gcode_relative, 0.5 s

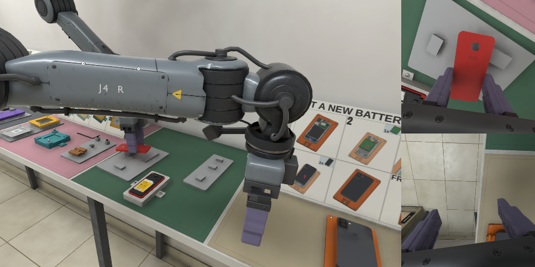R 460 -180 180, -1 0 -100, 22 98 0, 94. L 135 238 60, 8 -5 -100, 15 99 -3, 49. Base. Camera 366 -497 470, -1 90 -43, 100 4 6

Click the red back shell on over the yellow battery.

T2 G91 G1 X25.9 Y-66.0 Z-0.2 A4.1 B0.3 C-41.5 S40.0
